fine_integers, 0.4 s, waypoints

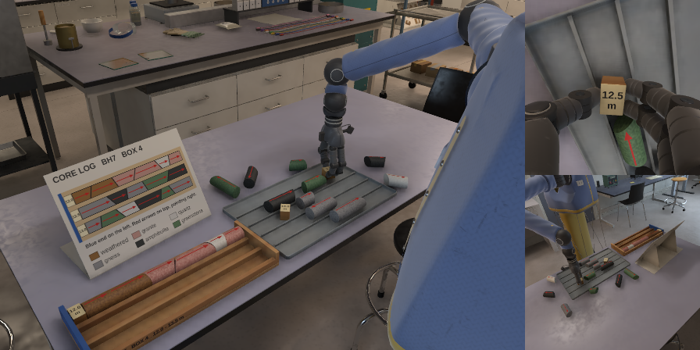R 580 -698 50, 0 0 -100, -77 64 0, 24, tips 0 -24 175, 15 23 178, -15 22 178. Base. Camera 101 650 857, 42 -75 -51, -87 -49 0
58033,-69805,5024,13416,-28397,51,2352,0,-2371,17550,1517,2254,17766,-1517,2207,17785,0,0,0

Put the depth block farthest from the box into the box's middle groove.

58732,-66597,10764,13409,-28431,81,894,0,403,16276,1517,131,16935,-1517,-38,16937,-3,-1,4
